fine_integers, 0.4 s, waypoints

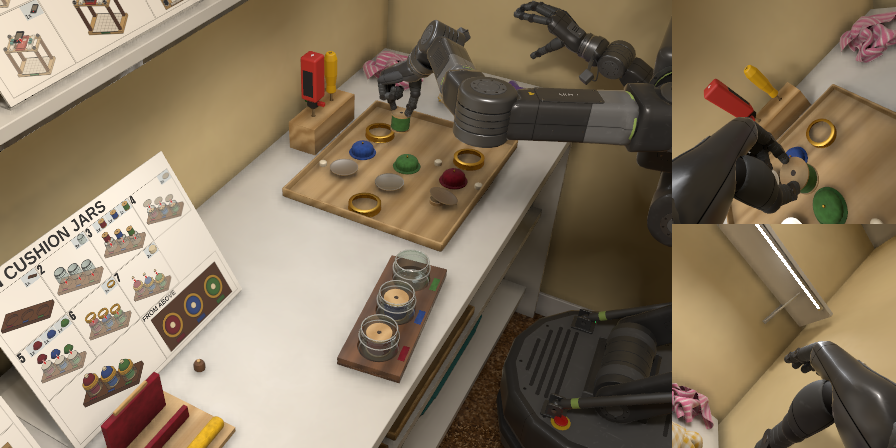R 412 -322 182, 89 -22 -41, 44 9 90, 96, tips 15 -12 123, 21 106 124, 4 106 125, -13 107 122, -28 104 102. L 582 76 143, 1 0 -100, -96 28 -1, 14, tips 15 -26 125, 15 -65 125, 7 -44 68, -10 -41 61, -22 -40 55. Base. Camera 43 1491 1025, 34 -70 -63, -90 -44 0
41173,-32210,18153,14971,14245,7186,9600,1494,-1209,12305,2111,10569,12422,395,10636,12531,-1254,10673,12161,-2816,10438,10221,58206,7563,14289,-18787,25156,-114,1386,1469,-2551,12462,1503,-6513,12550,673,-4359,6845,-989,-4098,6075,-2179,-4001,5534,0,0,0

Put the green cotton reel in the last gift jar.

41127,-32146,18193,14979,14238,7174,9600,1492,-1200,12307,2112,10562,12425,393,10631,12533,-1256,10665,12164,-2816,10434,10224,51582,21220,14187,-20529,23827,-59,0,1483,-3056,12358,1569,-6007,12424,660,-4351,6909,-1000,-4035,6127,-2153,-4007,5544,1,-3,0
